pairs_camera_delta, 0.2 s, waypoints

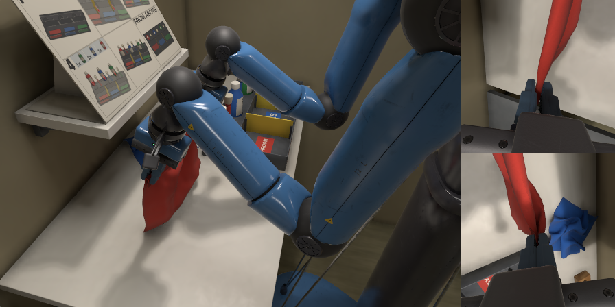R -97 -84 866, -36 66 65, -88 -48 0, 4. L -165 43 700, -36 66 66, 88 48 0, 10. Base. Camera 704, 3 -79 -62

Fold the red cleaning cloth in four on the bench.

R: position x=-23 y=-19 z=-9 rotation rx=+1.0 ry=-3.2 rz=+0.9 grip=+1 | L: position x=-15 y=-17 z=-11 rotation rx=+0.7 ry=-3.4 rz=+0.4 grip=-2 | base forward=+0 left=+0 turn_left=+0.0
